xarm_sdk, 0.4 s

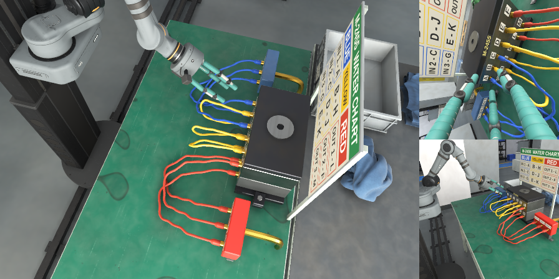R 668 4 246, 82 -1 -58, -30 -86 -41, 55. Base. Camera 717 -647 1081, -6 48 -88, 97 23 6
arm.set_servo_cartesian([667.9, 4.4, 246.1, -144.8, -45.1, -45.8])
arm.set_gripper_position(362)
base.move(0.0, 0.0, 0.0)

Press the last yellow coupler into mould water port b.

arm.set_servo_cartesian([647.0, 4.7, 268.9, -144.8, -45.1, -45.4])
arm.set_gripper_position(541)
